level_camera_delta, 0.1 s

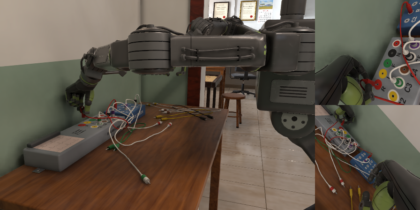R 64 138 1077, -1 100 0, -100 -1 7, 13, tips 17 27 106, 18 67 108, 6 43 74, -10 40 66, -22 39 59. L -259 243 877, -15 99 -6, 64 5 -77, 1, tips 17 -34 107, 19 -55 109, 6 -45 63, -10 -43 56, -22 -42 51. Base. Camera 333, 0 23 97, 100 -1 0

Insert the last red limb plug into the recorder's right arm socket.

R500500500500500500501t500500500i500500500m500500500r500500500l500500500 L495506501504500501499t502480487i504519486m500500500r500500500l500500500 B500500500
